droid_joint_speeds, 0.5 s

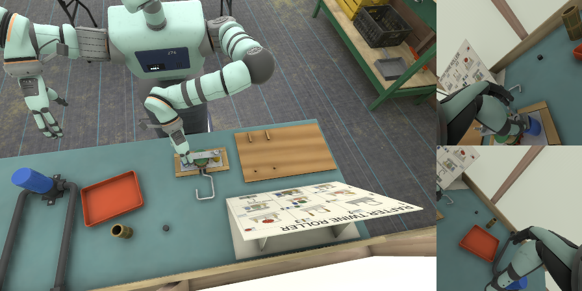R joints 141 99 -86 126 -114 101 -153, 449 -256 1096, 0 0 -100, 100 0 0, 81, tips 13 -10 103, 18 89 104, 3 90 105. L joints 122 39 -93 112 108 -114 162, 516 29 901, 6 3 -100, -90 -44 -7, 42, tips 16 -12 104, 20 -67 105, 5 -67 105. Torso joints 137. Base. Camera 821 86 1545, -46 9 -88, 16 99 2

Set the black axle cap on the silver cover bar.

[0.01, 0.00, 0.00, 0.00, 0.00, 0.01, 0.00, 0.00, 0.000, 0.000, 0.000, 0.000, 0.000, 0.000, 0.000, 0.000, 0.000, 0.03, 0.04, -0.02, 0.04, 0.11, -0.02, 0.10, 0.43, -0.007, 0.001, 0.000, 0.000, 0.000, 0.000, 0.000, 0.000, 0.000, -0.001, 0.000, 0.000, 0.000]
